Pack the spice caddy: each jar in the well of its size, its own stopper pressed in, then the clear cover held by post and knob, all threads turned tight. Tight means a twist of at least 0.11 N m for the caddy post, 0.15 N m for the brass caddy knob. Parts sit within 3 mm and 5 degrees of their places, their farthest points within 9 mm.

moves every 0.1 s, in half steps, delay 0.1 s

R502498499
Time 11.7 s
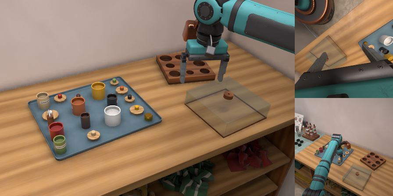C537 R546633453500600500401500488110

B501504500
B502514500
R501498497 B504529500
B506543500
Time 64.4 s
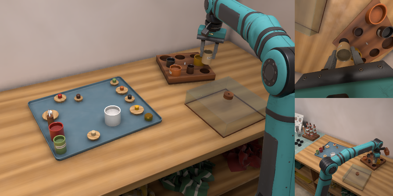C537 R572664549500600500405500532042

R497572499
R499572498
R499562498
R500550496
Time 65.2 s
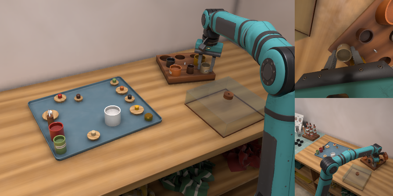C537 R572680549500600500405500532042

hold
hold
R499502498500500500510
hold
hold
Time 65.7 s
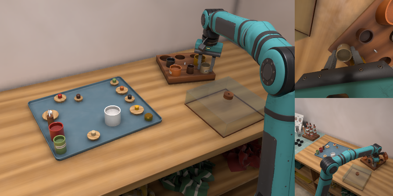C537 R572680549501600500405500532043

hold
R501484497501500502500
R501460497
R498426496
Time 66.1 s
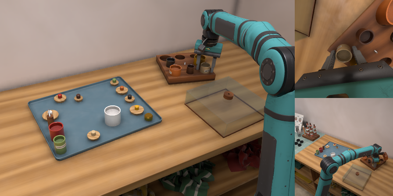C537 R572680549500600500405500532052

R492394493
R477378480500500500511
R454378462
R429400444
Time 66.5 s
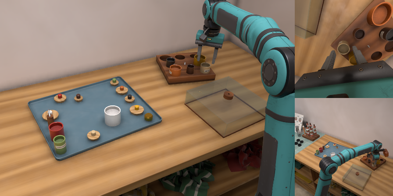C537 R571667548500600500405500532063

R406434428
R392466418
R385486412
R383494409
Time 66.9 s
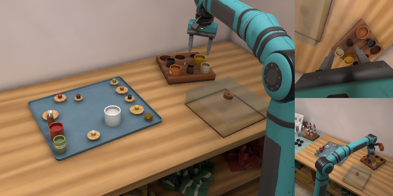C537 R558654538500600500405500532063

R383496409
R383498409
R381498410
R381498410
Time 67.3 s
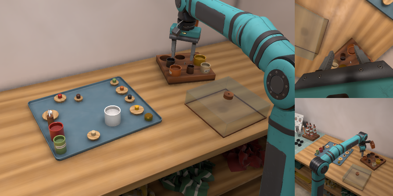C537 R539653524500600500405500532063

R383498409
R383498409
R383498409
R383496409
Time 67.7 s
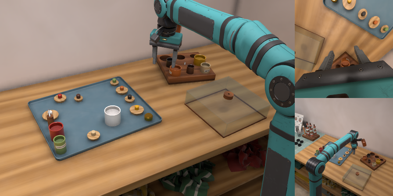C537 R519654510501600500405500532063

R383498409
R384498411
R384498411
R384498411
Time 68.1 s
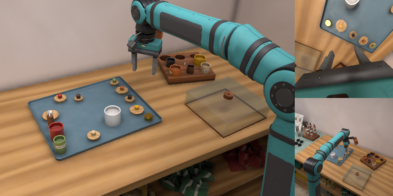C537 R500654495501600501405500532063

R383498409
R383498409
R383496409
R383496409
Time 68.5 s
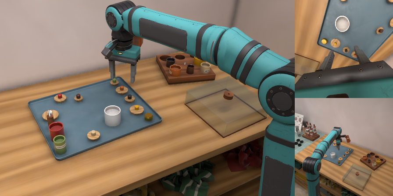C537 R479654479501600501405500532063

R384496411
R384498411
R384502411
R384506411
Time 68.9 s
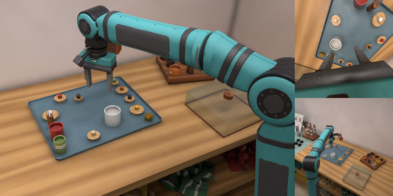C537 R462654467501600501405500532063

R386514410
R389530412
R396548418
R415566433
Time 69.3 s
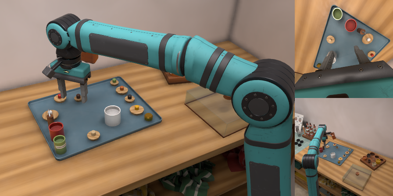C537 R444656453500600501405500532063

R440572452
R466564472
R486546485
R496526493
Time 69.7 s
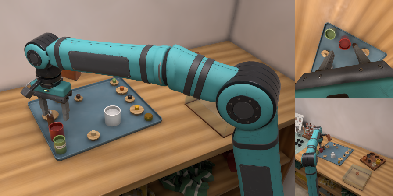C537 R432667444501600500405500532063

hold
hold
R502498499
hold
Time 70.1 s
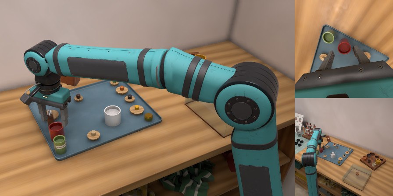C537 R431671443500600500405500532063

hold
hold
hold
R504496500
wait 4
R502526499
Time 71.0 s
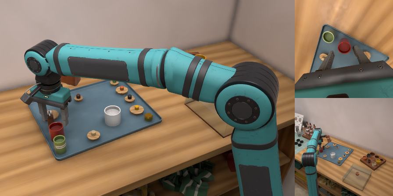C537 R431670443500600500405500532063

R500552500
R500566500
R499560498
R501538497
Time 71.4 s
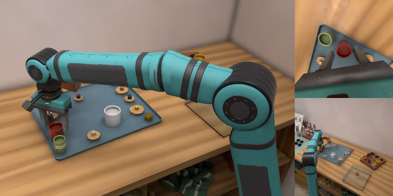C537 R431679443500600500405500532063

hold
hold
R502498499500500500460
R502496499500500500460
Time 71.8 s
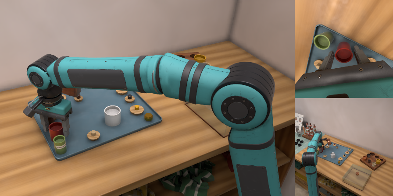C537 R431682443500600500405500532063

R502496499500500500460
R502496499500500500490
R504492498500500500490
R504472498500500500490
R505444502
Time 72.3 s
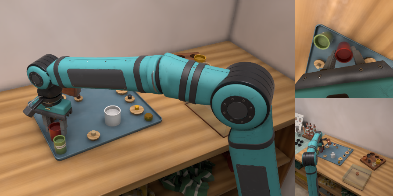C537 R431682443500600500405500532047

R513408513501504502500
R528386529501506502500
R552394555500510500500
R573418580500514500500
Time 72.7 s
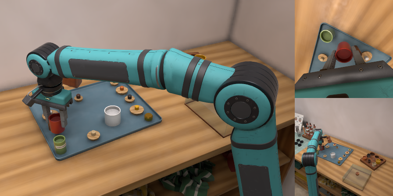C537 R433668446500600500406500534047

R590454600500516500500
R597476610500518500500
R601490613502516499500
R601496613502516499500
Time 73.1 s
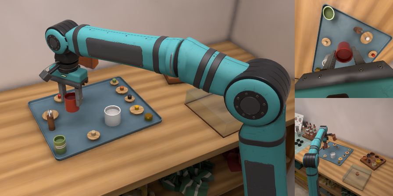C537 R445661460499600500409500541047

R602496614502516499500
R602496614502518499500
R602496614502518499500
R602498614502518499500
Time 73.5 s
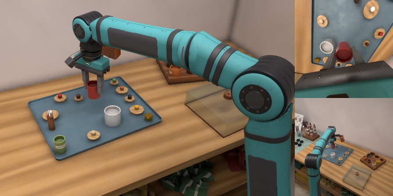C537 R461661478500600500413500549047

R604498614500516500500
R605498615500516500500
R605496615500518500500
R602496614502518499500
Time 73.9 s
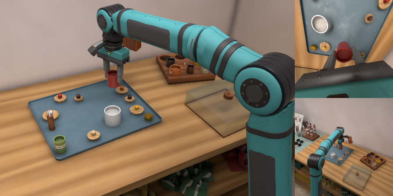C537 R477661497499600499418500558047

R602496614502518499500
R602498614502516499500
R602498614502516499500
R602496614502518499500
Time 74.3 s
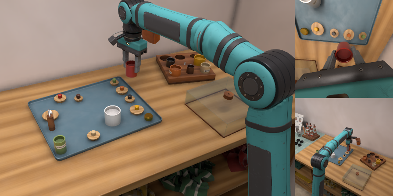C537 R493661516499600500424500565047

R602498614501518497500
R602496614500518500500
R602498614500516500500
R602498614500516500500
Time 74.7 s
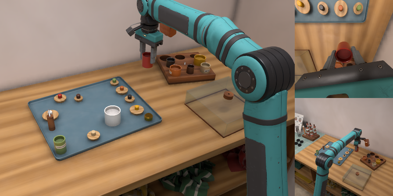C537 R509661534500600500431500572047

R602496614502516499500
R602496614502518499500
R601496613502518499500
R600498611502516499500
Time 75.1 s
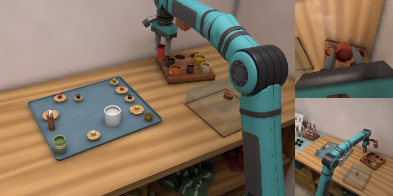C537 R525661553500600500438500578047

R595500605500514500500
R585502594500510500500
R569506575500508500500
R554508558
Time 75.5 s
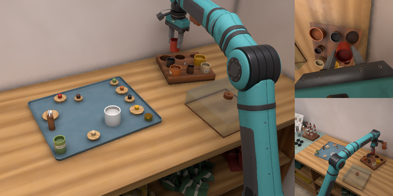C537 R540661571500600500445500583047

R537510538
R523510524
hold
hold
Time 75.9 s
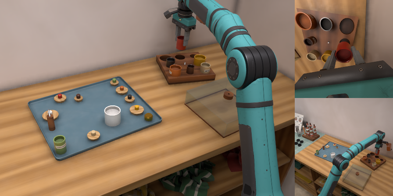C537 R547663579500600500446500584047

hold
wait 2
R501498497
R501512497
R498540496
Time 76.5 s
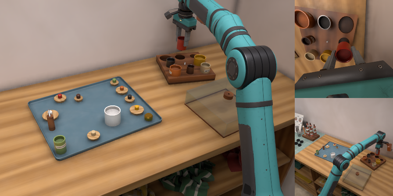C537 R547664579500600500446500584047

R498562496
R499570498
R501566497
R501556497
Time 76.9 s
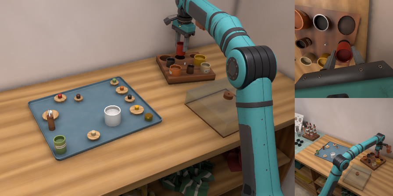C537 R547672579500600500446500584047

R501542497
R501524497
hold
hold
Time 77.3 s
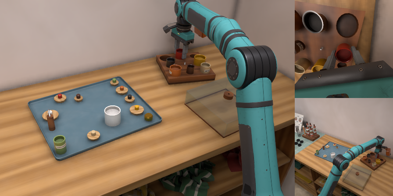C537 R547680579500600500446500584047

hold
R502498499500500500510
hold
hold
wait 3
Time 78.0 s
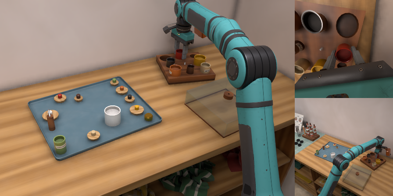C537 R547680579500600500446500584057

hold
hold
R501484497
R501462497
R498438496
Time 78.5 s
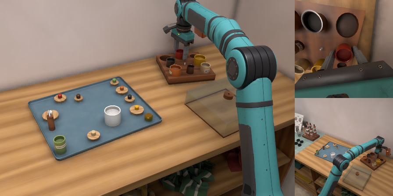C537 R547679579500600500446500584057

R496424491
R481428471
R461446444
R438464412500498500496
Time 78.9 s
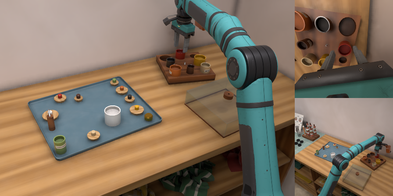C537 R546669577500600500446500584057

R421478392
R416486381500496500500
R412492378
R412496378500496500500
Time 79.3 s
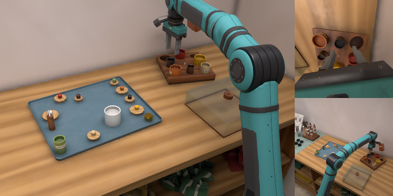C537 R533665561500600500445500584053

R412496378
R414496377500496500500
R414496377
R414496377498496501500
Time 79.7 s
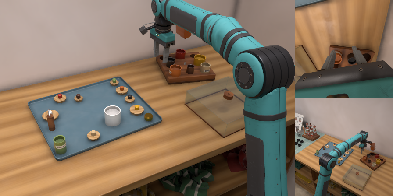C537 R519665541501600501444500583053

R414498377498496501500
R414498377
R414496377501496502500
R414496377501496502500
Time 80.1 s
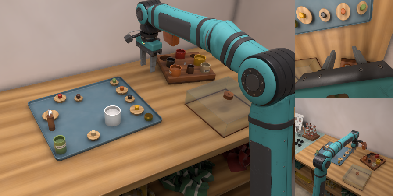C537 R505666522501600500442500582053

R414496377499494503500
R414498377
R414498377498496501500
R412498378498496501500
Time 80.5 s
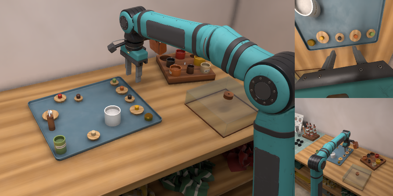C537 R491665502500600500440500580053

R414496377500496500500
R412496378
R414496377498496501500
R414498377498496501500
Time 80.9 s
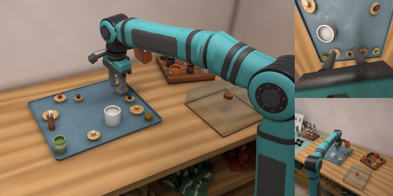C537 R475665481501600501438500579053

R414496377498496501500
R412496378499496503500
R412496378499496503500
R412498378498496501500
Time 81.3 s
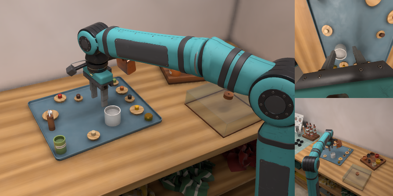C537 R463665464500600500437500578053

R414498377500496500500
R412500378500496500500
R414502377
R422508389
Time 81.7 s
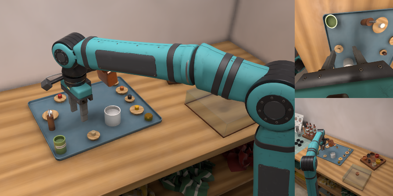C537 R449666444501600501435500576053

R436516407498498501500
R453522434
R471522461
R488516481
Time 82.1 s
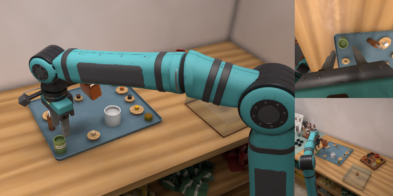C537 R438669430501600500435500576053

hold
hold
hold
hold
R499526498
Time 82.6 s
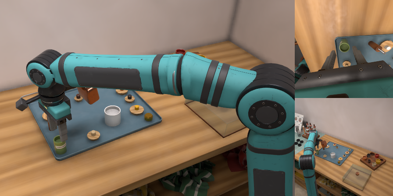C537 R437670429500600500434500575053

R497552499
R497568499
R500560500
R502538499
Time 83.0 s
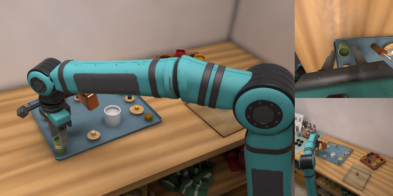C537 R437678429500600500434500575053

hold
hold
R502500499501500502460
R502498499500500500460
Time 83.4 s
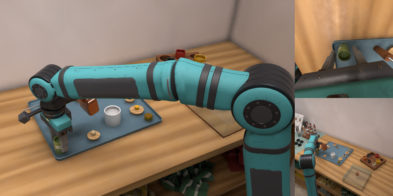C537 R437682429500600500434500575053

R502498499500500500460
R502496499500500500490
R502492499500500500490
R504472500500500500490
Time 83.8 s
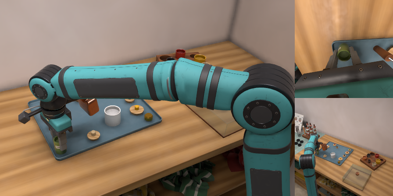C537 R437682429500600500434500575035

R506446504
R521416519
R537398538
R557402565
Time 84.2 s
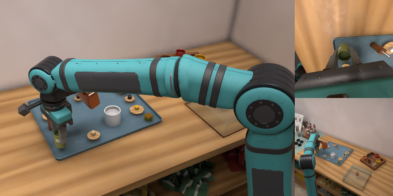C537 R438674430500600500434500575035

R574420586
R587446602
R594468607
R597482610
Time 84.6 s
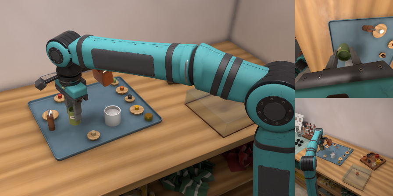C537 R449662444500600499434501575035

R598490612
R597496614
R597498614
R597498614
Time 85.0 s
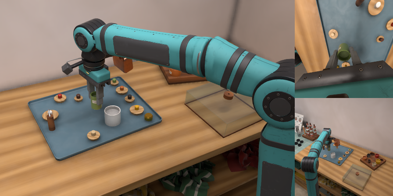C537 R464660462500600499434501575035

R599498614
R599498614
R599498614
R597498614
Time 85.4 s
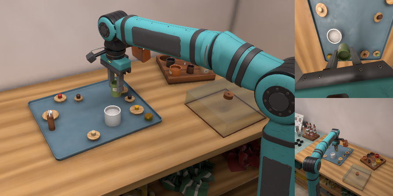C537 R480660481500600499434501575035

R597498614
R597498614
R599498614
R599498614
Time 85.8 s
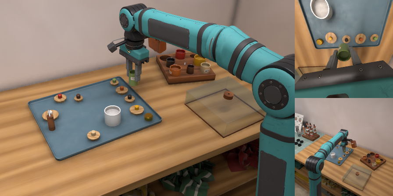C537 R497660502500600499434501575035

R599498614
R597498614
R597498614
R597498614
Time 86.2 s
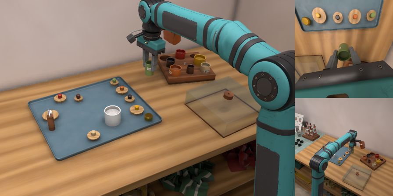C537 R510660518500600499434501575035

R597498614
R597496614
R599498614
R599498614
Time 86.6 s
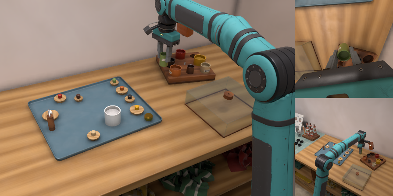C537 R525660537500600499434500575035

R599498614
R597498614
R597498613
R597498613
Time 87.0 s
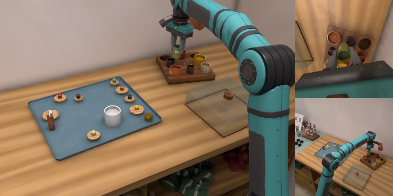C537 R543660558500600499434500575035

R595498609
R589500601
R579502590
R564506573
